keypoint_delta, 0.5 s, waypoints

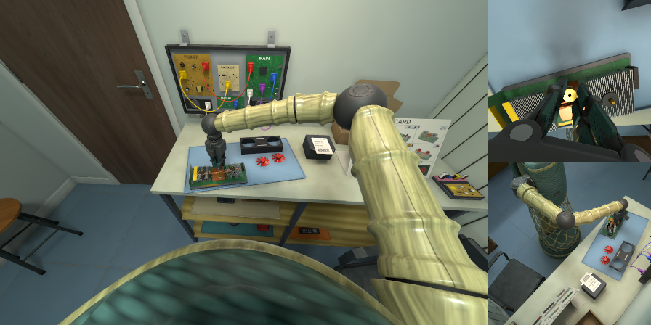R -128 610 551, 0 100 -1, 91 0 -41, 21. Camera 681, 0 74 67, 100 0 0

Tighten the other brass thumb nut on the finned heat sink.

R500500499534501520467500481
